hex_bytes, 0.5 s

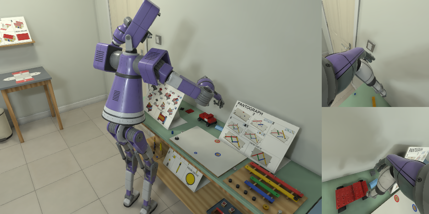R 389 817 1493, -4 99 13, 98 6 -19, 74, tips 15 2 124, 24 92 126, 6 92 125, -10 40 66. L -88 399 1924, 76 65 -2, 3 -6 -100, 96, tips 15 12 123, 21 -106 124, 4 -106 125, -13 -107 122. Base. Camera 981, 0 48 87, 100 1 0

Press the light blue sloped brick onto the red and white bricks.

62D9CFAD95FDA2DD433A7800800800800800800800800800800800800800800800800800800000800800800800800800800800800800800800800800800
